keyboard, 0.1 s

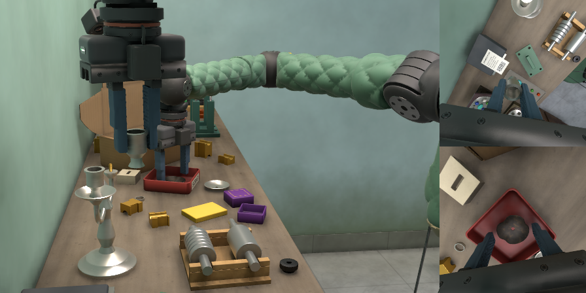R -106 404 1193, 0 100 0, 66 0 75, 67. L -96 162 597, 0 100 0, 88 0 48, 26. Base. Camera 436, 0 27 96, 100 -2 0

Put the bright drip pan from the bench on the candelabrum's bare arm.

R> d7 r16 s1 q1 L> x4
